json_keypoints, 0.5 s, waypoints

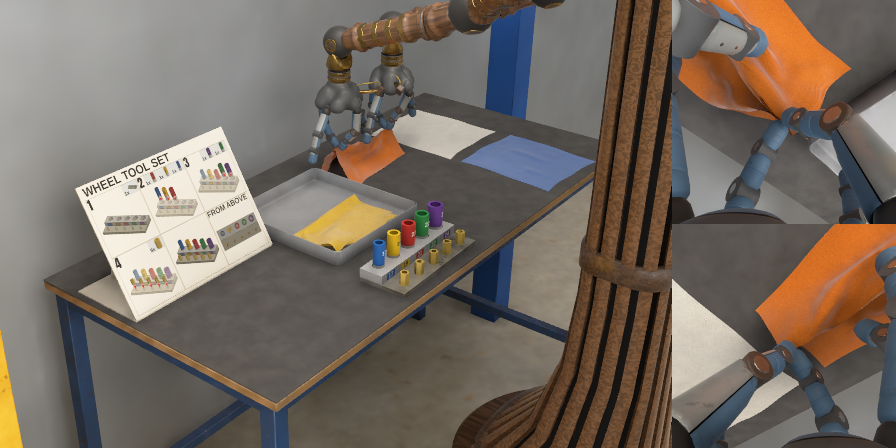R 740 -216 88, 0 0 -100, 100 5 0, 0, tips 0 5 177, 116 0 177, 0 18 176, -115 0 177. L 770 -24 88, 0 0 -100, -100 -5 0, 0, tips 0 10 177, 116 0 177, 0 -8 177, -116 0 177. Base. Camera -778 1902 1166, 56 -69 -47, -78 -63 0
{"right": {"points": [740.7, -215.0, 207.7, 730.4, -216.0, 87.7, 750.4, -215.0, 87.7], "thumb": [0.0, 4.5, 176.6], "index": [115.8, 0.0, 177.2], "middle": [0.2, 17.6, 175.7], "ring": [-115.0, 0.4, 176.8]}, "left": {"points": [770.3, -23.8, 208.2, 760.5, -24.8, 88.2, 780.4, -23.8, 88.2], "thumb": [0.0, 10.1, 177.4], "index": [116.0, 0.1, 176.7], "middle": [-0.2, -7.9, 176.6], "ring": [-115.9, -0.1, 177.1]}, "base": [0.0, 0.0, 0.000]}

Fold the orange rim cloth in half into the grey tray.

{"right": {"points": [740.6, -215.4, 226.2, 730.3, -216.4, 106.3, 750.3, -215.4, 106.2], "thumb": [0.0, 24.1, 162.6], "index": [115.7, 0.0, 177.3], "middle": [0.2, -10.0, 157.3], "ring": [-115.1, 0.3, 176.7]}, "left": {"points": [770.1, -23.7, 226.2, 760.2, -24.7, 106.2, 780.2, -23.7, 106.2], "thumb": [0.0, -10.8, 163.1], "index": [116.0, 0.1, 176.6], "middle": [-0.2, 22.2, 153.1], "ring": [-115.7, -0.1, 177.4]}, "base": [0.1, 0.0, 0.000]}
